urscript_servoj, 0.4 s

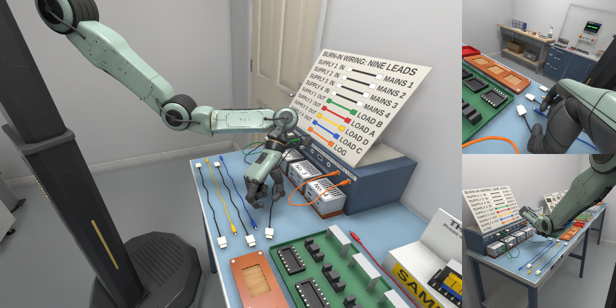R joints 61 38 56 -39 -111 140, 230 -589 57, -14 -32 -94, -92 39 0, 17, tips 22 31 129, 23 82 131, 8 52 89, -13 48 80. Torso joints 711. Base. Camera -209 -826 547, 64 55 -53, 63 -77 -4
servoj([1.0658, 0.6670, 0.9707, -0.6815, -1.9300, 2.4507])
rq_move(217)
set_thumb([0.022, 0.031, 0.129])
set_index([0.023, 0.082, 0.131])
set_middle([0.008, 0.052, 0.089])
set_ring([-0.013, 0.048, 0.080])
set_torso([0.711])
set_base([0.000, 0.000, 0.0000])

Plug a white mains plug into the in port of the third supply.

servoj([1.0793, 0.6859, 0.8926, -0.6637, -1.9041, 2.5167])
set_index([0.022, 0.082, 0.131])
set_middle([0.008, 0.052, 0.090])
set_ring([-0.013, 0.048, 0.079])
set_base([0.000, 0.000, 0.0004])
